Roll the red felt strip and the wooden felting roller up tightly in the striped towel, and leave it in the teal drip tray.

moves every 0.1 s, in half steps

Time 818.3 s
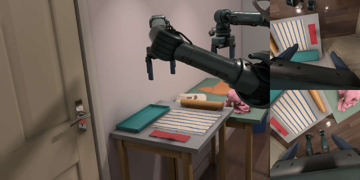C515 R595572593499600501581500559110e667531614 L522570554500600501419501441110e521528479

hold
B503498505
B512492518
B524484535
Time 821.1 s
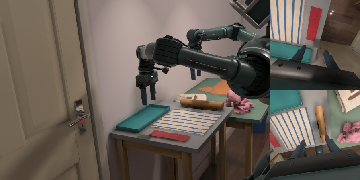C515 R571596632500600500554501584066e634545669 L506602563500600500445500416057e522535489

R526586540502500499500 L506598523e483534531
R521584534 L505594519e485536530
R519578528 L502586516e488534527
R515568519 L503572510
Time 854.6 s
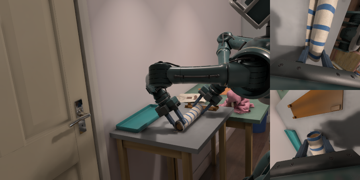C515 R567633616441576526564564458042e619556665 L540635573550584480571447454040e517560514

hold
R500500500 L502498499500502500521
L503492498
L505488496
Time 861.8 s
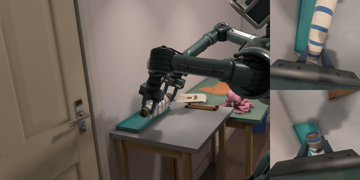C515 R527619632464593511578536449041e611543657 L500619589475592529578537450039e518545501

R414506542 L412508536e497518545
R424510539 L419510533
R436512532 L433512527
R448510528 L445512520
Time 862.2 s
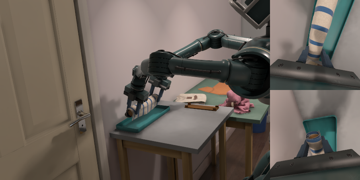C515 R510621639463593510578536449041e601550650 L483620597475592530578537450039e518550510

R465508520 L460510514
R480506516 L473506508
R492504509 L487504503
hold
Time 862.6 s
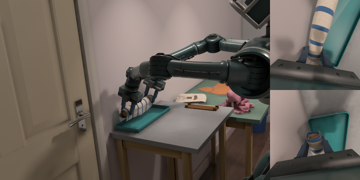C515 R505622642463592510578537449041e597554647 L477622600475592530578537450039e518553515

R502500503
hold
L499502496
R504506505 L500508497
R505512503 L502514496
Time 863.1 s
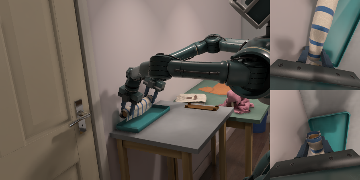C515 R505623642463592510578537449041e597555647 L477623600475592530578538450039e518553515

R508522501 L505524493
R513528497 L510530490
R521528494 L517530486
R527524489 L522524483
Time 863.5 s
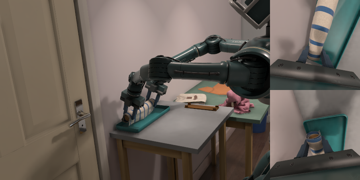C515 R507628640463592511578537449041e598556648 L480628598475592530578538450039e517555514

R527518486 L524520479
R529514485 L524516479
R527514486 L525516480
R525514490 L522516483
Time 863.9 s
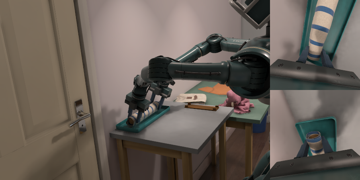C515 R513632637463592511578537449041e600555650 L485631595474592530578538450039e517554510

R521514491 L518516484
R518512494 L515514486
R513508497 L510512490
R510506500 L507508492
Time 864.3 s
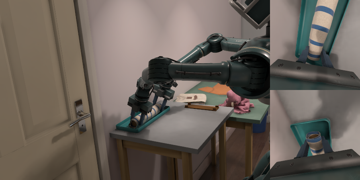C515 R515634635463592511578537449041e601555652 L488633593474592530578538451039e517554508

Le501492502
hold
hold
R502502503502500499517 L499504496497502500518
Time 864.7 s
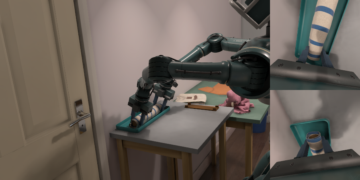C515 R515634635463592511578537449041e602555652 L488633593474592530578538451039e517553508

R501502504 L498504497
R501500504 L497502500
R500500500
R500498500 L498498501
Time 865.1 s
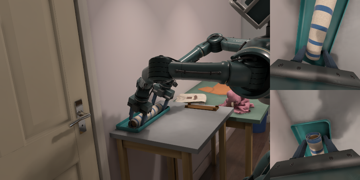C515 R515634636463592511578537449058e601555652 L488633593475592529578537450057e517554508

R502492499 L502492499
R505480496 L505482496
R511466491 L512468493
R519456488e514462505 L519456488
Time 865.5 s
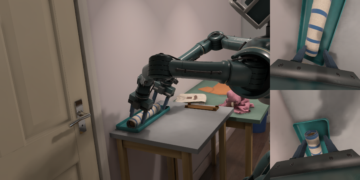C515 R517628635463592511578537450058e603552652 L490628592475592529578537449057e517551507

R530446487 L524444479
R545438486500502500532 L531438465500500500532
R559434487499502498500 L537436450499500498500
R571438487498500497500 L540440438499500496500
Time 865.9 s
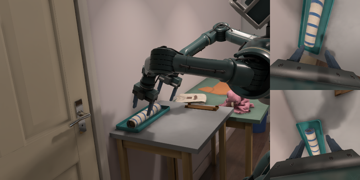C515 R528615632463592511578537449076e610541656 L496615583475592529578537449074e518544497

R581446493497500492500 L539446429495500491500
R586452499493500488500 L535454422493500488500
R581462503490500485500 L531464425490500485500e519484437
R574474503489500483500 L525474432488500484500
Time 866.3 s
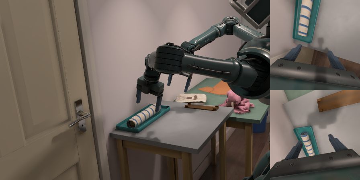C515 R545605632471596507580528447090e624535662 L504605567483596524580528447089e522540481

R555486505492500486500 L517486446490500487500
R536492504493500491500 L510494464493500491500
R518496501 L504498482
hold
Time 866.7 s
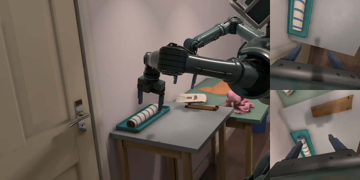C515 R552604632476597503582521446090e630535664 L505604560488597520582521446089e524540475

L500500500
hold
L500500500
hold
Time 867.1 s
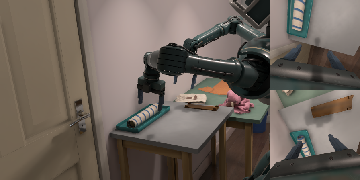C515 R552604632477597503582521446090e630535664 L506604560488597520582521446089e524540475

hold
hold
hold
hold
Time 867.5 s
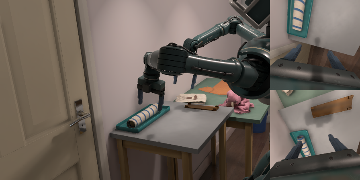C515 R552604632477597503582521446090e630535664 L506604560488597520582521446089e524540475

done
